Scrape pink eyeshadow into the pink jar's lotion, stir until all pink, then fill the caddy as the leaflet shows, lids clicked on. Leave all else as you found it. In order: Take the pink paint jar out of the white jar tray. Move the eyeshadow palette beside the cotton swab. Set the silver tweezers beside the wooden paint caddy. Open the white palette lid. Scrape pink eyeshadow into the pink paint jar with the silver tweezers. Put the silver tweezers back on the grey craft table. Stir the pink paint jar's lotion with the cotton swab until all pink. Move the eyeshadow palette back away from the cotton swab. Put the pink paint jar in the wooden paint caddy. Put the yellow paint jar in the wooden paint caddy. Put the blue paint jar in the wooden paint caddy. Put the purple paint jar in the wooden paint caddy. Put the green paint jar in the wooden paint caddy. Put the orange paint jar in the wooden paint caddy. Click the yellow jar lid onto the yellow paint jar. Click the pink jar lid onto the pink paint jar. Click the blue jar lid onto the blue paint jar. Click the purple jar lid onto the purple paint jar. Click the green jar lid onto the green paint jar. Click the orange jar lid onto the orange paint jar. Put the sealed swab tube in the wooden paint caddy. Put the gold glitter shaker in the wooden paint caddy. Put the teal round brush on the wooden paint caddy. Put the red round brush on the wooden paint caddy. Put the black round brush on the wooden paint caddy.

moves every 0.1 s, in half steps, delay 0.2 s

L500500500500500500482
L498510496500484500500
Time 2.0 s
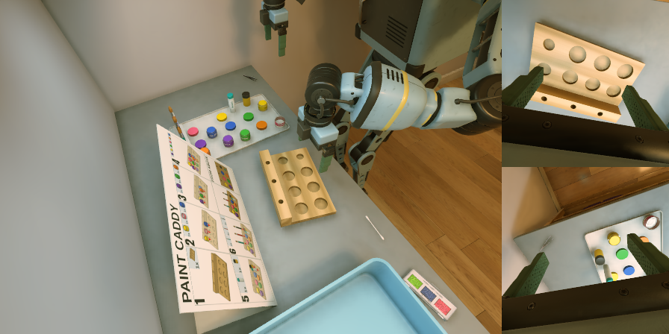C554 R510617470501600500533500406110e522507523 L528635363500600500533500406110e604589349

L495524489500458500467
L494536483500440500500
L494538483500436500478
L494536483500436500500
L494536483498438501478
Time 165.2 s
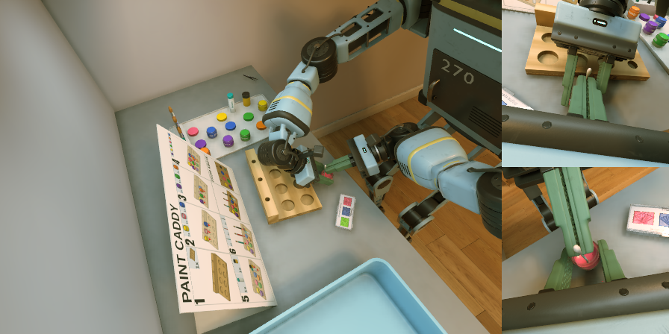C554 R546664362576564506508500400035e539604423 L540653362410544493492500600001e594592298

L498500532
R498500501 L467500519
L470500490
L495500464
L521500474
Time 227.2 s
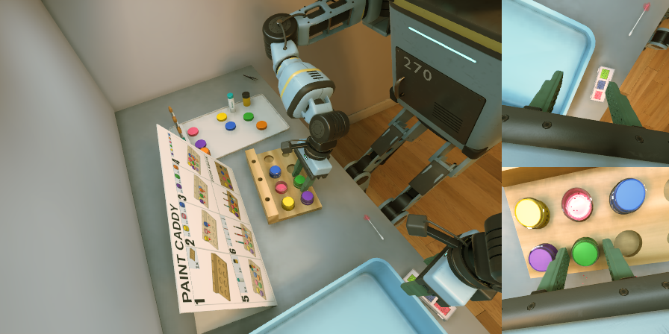C554 R522661356474596491467500594048e512590432 L564627281492599512580500560060e642592260

R460446518
R425462533
R406470540e485472559
R405470543e488472557
R407468542
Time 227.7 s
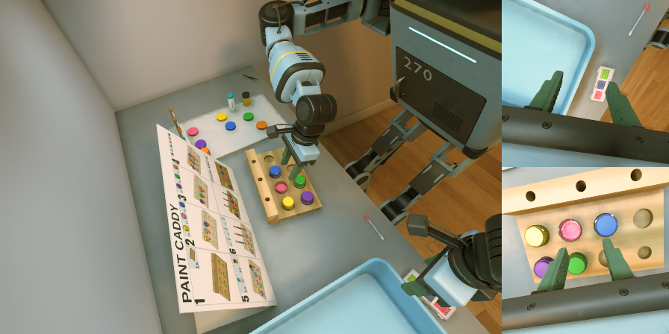C554 R510650361474596491467500594048e509584439 L564627281492599512580500560060e642592260

R407468542
R407470542
R407468542
R407468542
R407470542
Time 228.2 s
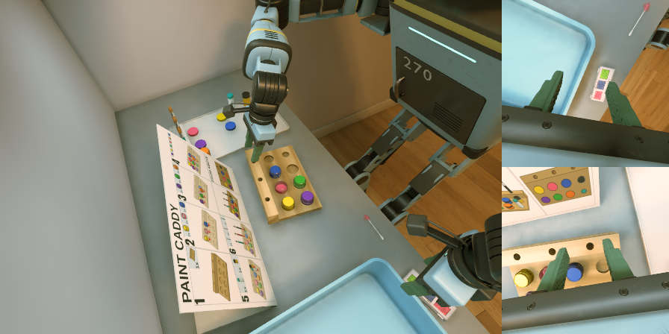C554 R485642373474596491467500594048e507578453 L564627281492599512580500560060e642592260

R405474543
R407486542
R412514539
R421548535
R436576528
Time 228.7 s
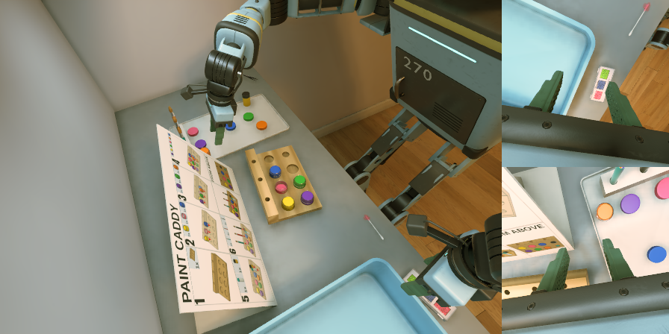C554 R459636384474596491467500594048e507576458 L564627281492599511580500560060e642592260

R452584520
R476556510
R495520503
hold
hold
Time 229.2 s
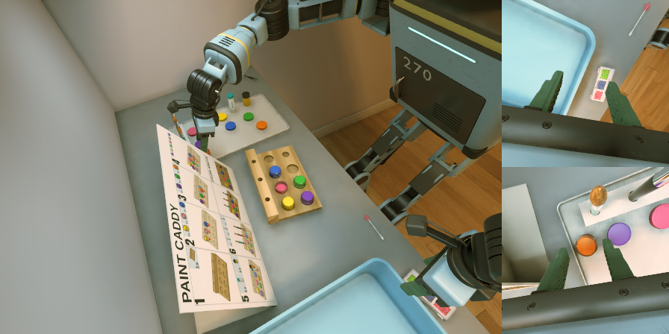C554 R446652390474596491467500594048e507585454 L564627281492599511580500560060e642592260

hold
hold
R497528499
R497554499
R499554498
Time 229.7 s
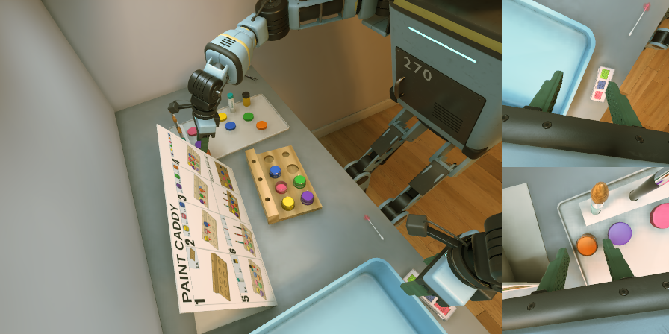C554 R446652390474596491467500594048e507586454 L564627281492599512580500560060e642592260

R497534499
R500516500e501502497
Re500496500
hold
R500500500500500500482
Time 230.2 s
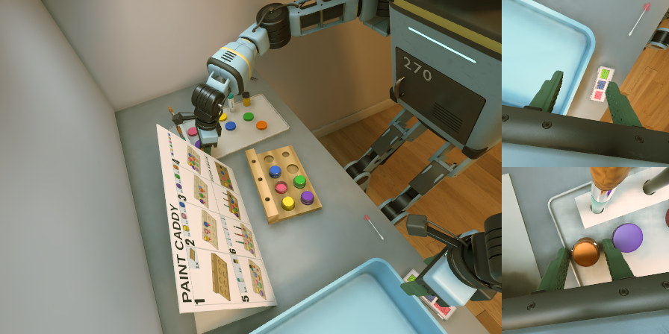C554 R446663389474596491467500594048e508591452 L564627281492599512580500560060e642592260

hold
hold
R500500500
hold
R500500500500500500493
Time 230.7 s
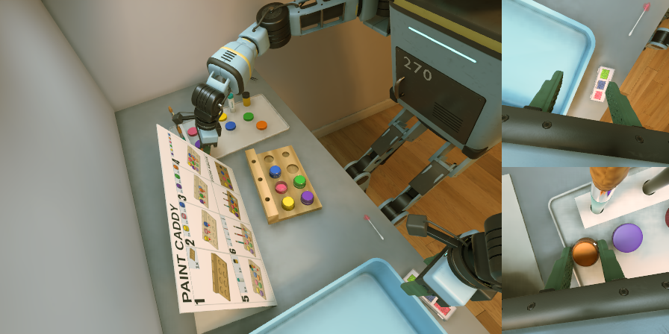C554 R446663389474596491467500594035e508590452 L564627281492599512580500560060e642592260

R500500500500500500504
hold
hold
hold
hold
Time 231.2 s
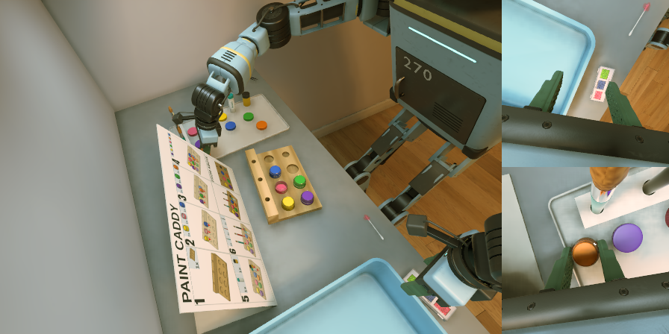C554 R446663389474596491467500594035e508590452 L564627281492599512580500560060e642592260

R500476500
R506454504500496500500
R537464515500482500500
R569490530500468500500
R587500539500462500500
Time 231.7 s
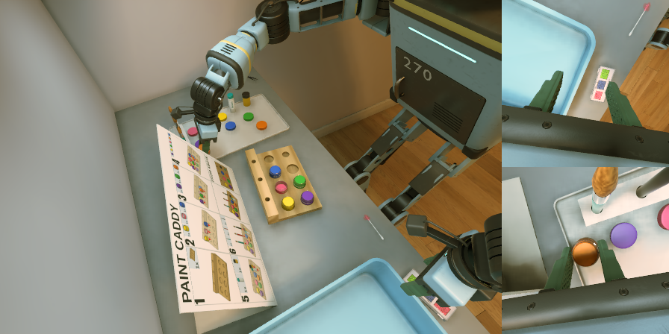C554 R447656390474596490464500593035e508588454 L564627281492599512580500560060e642592260

R594500540500458500500
R596502539501456497500e518490585
R596502539501456497500e521490577
R598502531500458500500e521488568
R602504520500458500500e519496551
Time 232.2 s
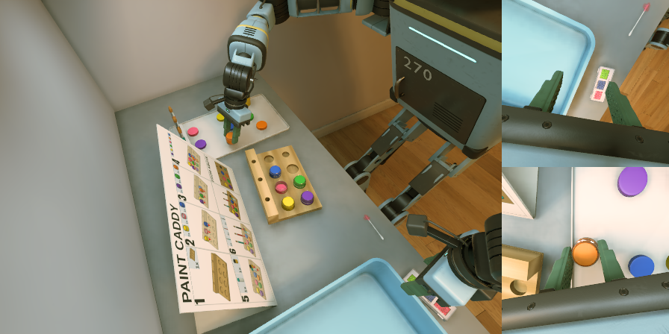C554 R471656401479596481432499574035e510585478 L564627281492599512580500560060e642592260

R597502487501456497500e507502519
R587500454501456497500e493504481
R577502430502456499500e482504451
R569502419500456500500e478504435
R564502414500458500500
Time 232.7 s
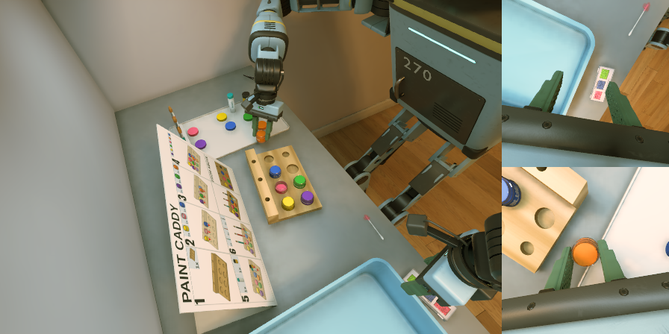C554 R497656398488596475409499541035e513584487 L564627281492599511580500560060e642592260

R563500415500458500500
R563498415500458500500
R562500418500458500500
R542500445500472500500e495500445
R517500480e498496479
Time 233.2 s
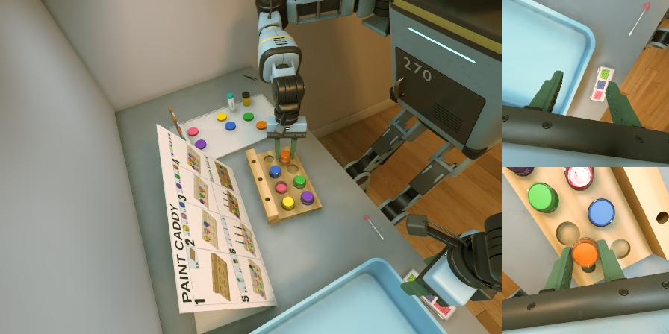C554 R515656375499596473400499501035e508586467 L564627281492599511580500560060e642592260

hold
hold
R500506500
R500512500
R500516500
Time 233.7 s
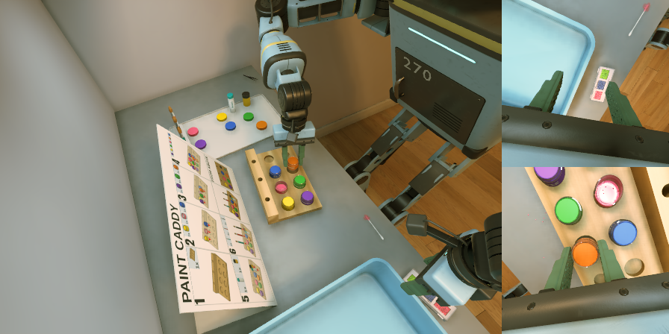C554 R518656370501596472400499493035e507586460 L564627282492599511580500560060e642592260

R500516500
R500516500
R500514500
R500510500
hold
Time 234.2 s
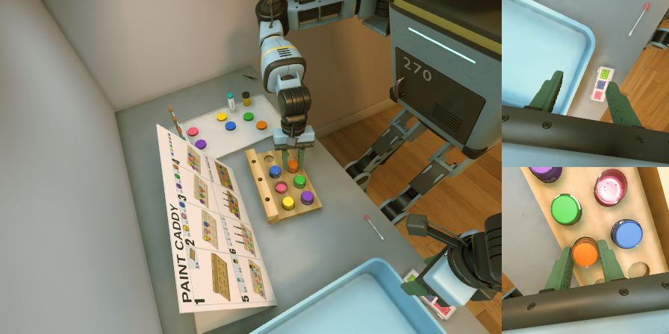C554 R518661370501596472400499493035e508588459 L564627281492599512580500560060e642592260

hold
R500504500500500500512
hold
hold
hold
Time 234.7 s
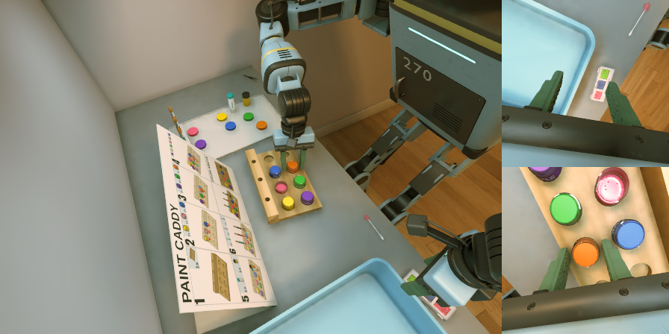C554 R518662370501596472400499493047e508589459 L564627281492599512580500560060e642592260

hold
hold
R498470501
R494442505502504499500
R466442530506524499500
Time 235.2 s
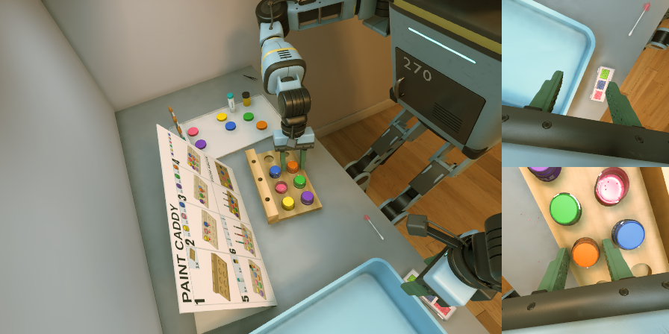C554 R519661370501596472400499493047e508589459 L564627281492599512580500560060e642592260

R437458556511548499500e500464540
R415476563513558498500e502470535
R407492560513560496500
R404504555513560494500
R403508553513560494500
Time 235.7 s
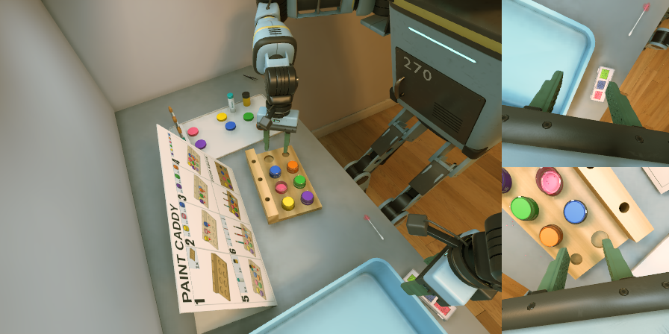C554 R503649381494598481404500528047e508581467 L564627282492599512580500560060e642592260

R404510555513560494500
R407512556510560493500
R417514566509560491500
R428512579510558488505
R442510590509558487500e503498519
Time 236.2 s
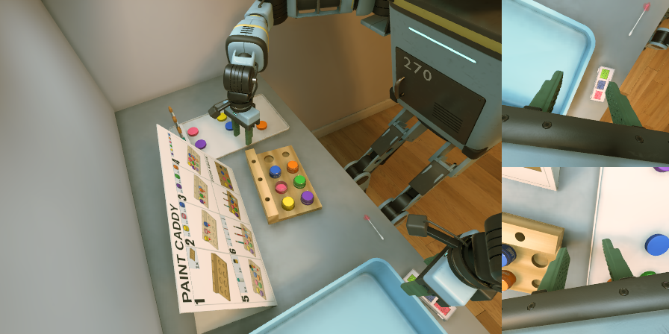C554 R477652396495600495435500576047e508581469 L564627281492599512580500560060e642592260

R454510595506560486500
R460510598504560485500
R464510598503558483500
R463512599501558484500
R465512591500556487500
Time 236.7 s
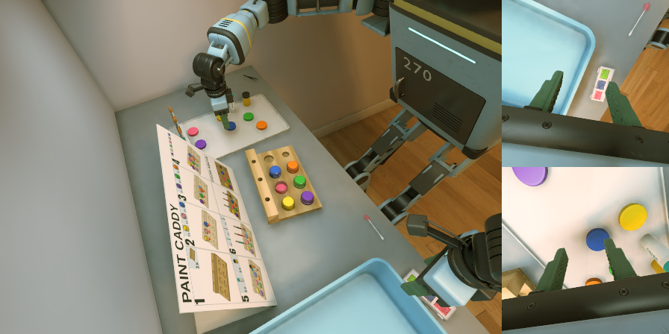C554 R463655422509600501486500599052e509582475 L564627281492599512580500560060e642592260

R478506554500534491500
R495502516
hold
hold
R500520500501500502500
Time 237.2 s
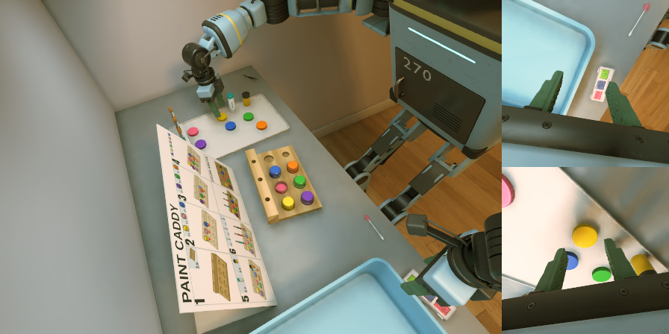C554 R457657437518598497518500598052e511585479 L564627281492599512580500560060e642592260

R501542502
R503544501
R500532500
R500516500
hold
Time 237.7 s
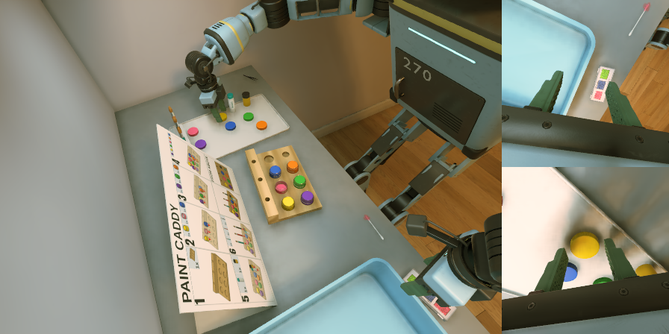C554 R457664437517599497518500598052e511588478 L564627281492599512580500560060e642592260

R500500500
R500500500500502500479
hold
hold
hold
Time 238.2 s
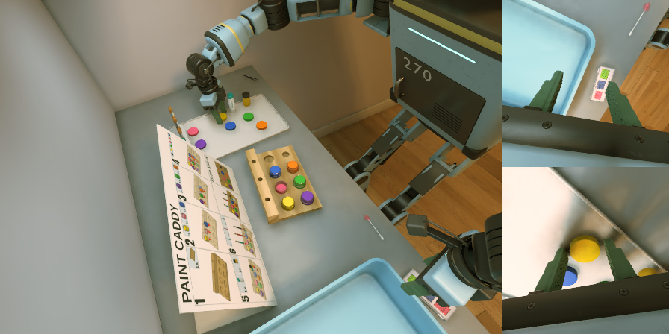C554 R458666437517599497519500598045e511589478 L564627281492599512580500560060e642592260

hold
hold
R500478500500500500490
R504456494
R520440468500502500500
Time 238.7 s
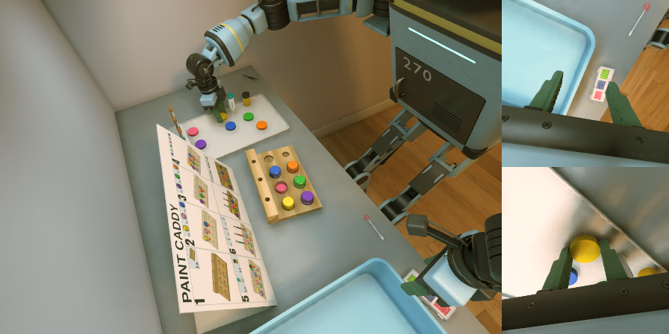C554 R458665437517598497519500598039e511589478 L564627281492599512580500560060e642592260

R537438439500506500500e497464504
R547446420500506500500
R552460411499506498500
R554480408499506498500
R555494405500508500500
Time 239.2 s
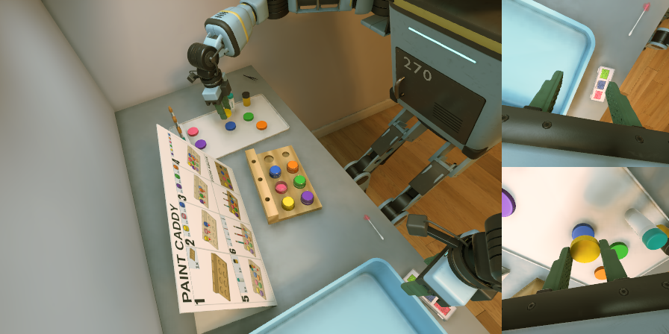C554 R466650423516599497523500597039e510581480 L564627281492599512580500560060e642592260

R557504404500508500500
R557506404499506498500
R555506405499506498500
R555506405500506500500e494498438
R557506404498506501500
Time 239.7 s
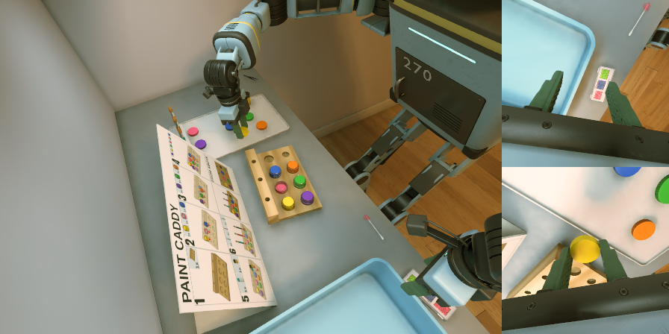C554 R481649397517599496529499596039e508581469 L564627281492599511580500560060e642592260

R555504405498508501500
R558506406500508500500
R556506407500506500500
R555506405500506500500
R555506405498506501500
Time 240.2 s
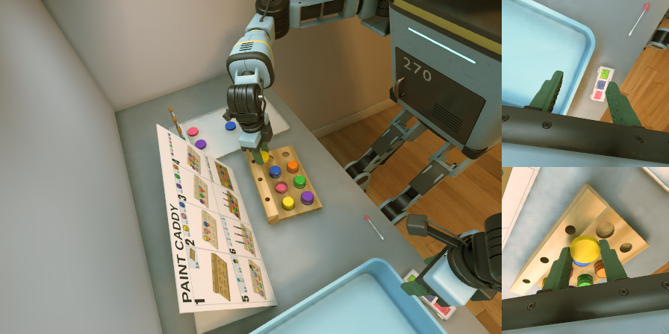C554 R497651371516599495536499593039e507582450 L564627281492599511580500560060e642592260

R557506404498506501500
R557506404500508500500
R556506407500508500500
R553506413498506501500
R533502445
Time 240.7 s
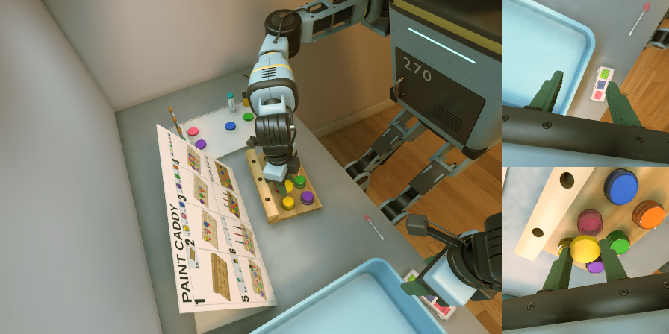C554 R513653345516599494542499591039e513585426 L564627281492599511580500560060e642592260

hold
R498500501
hold
R495502503
R475504513
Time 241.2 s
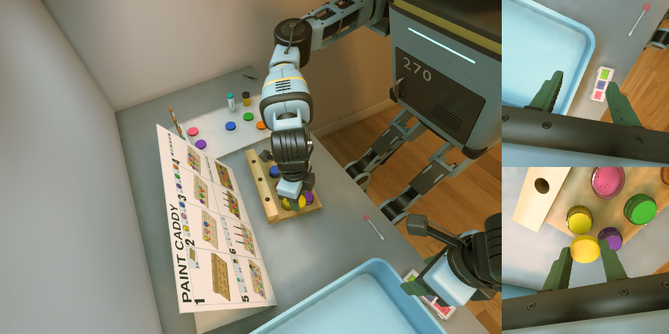C554 R519653336515599493543500590039e518586415 L564627282492599511580500560060e642592260

R455508522
R464510518
R488512508
R500512500
R502512499
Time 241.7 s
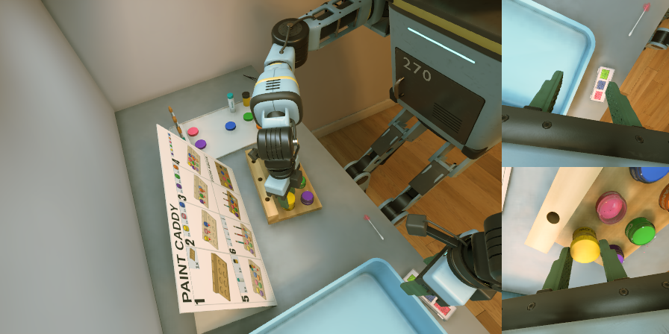C554 R512655339515599492543500590039e517587418 L564627282492599511580500560060e642592260

R500514500
R498516501
R498516501
hold
hold
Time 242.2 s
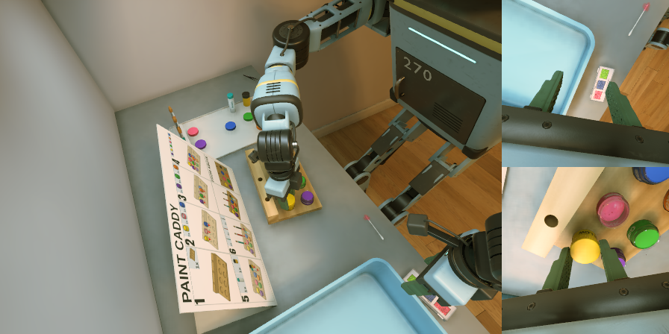C554 R512657339516598492543501590039e517588418 L564627282492599511580500560060e642592260

R500506500
R500500500503500501513
R500498500
hold
hold
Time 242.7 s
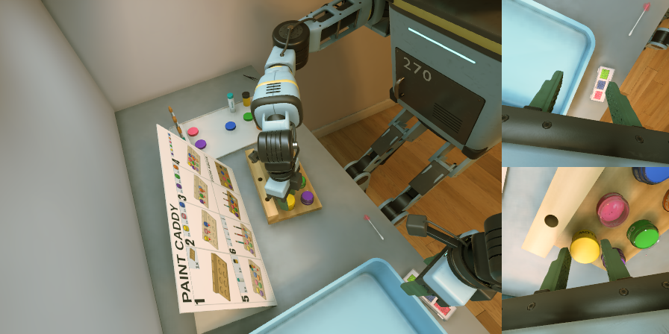C554 R512657339515599493543500590050e517588417 L564627281492599512580499560060e642592260

hold
hold
R502504499499500498500
R504508498
hold
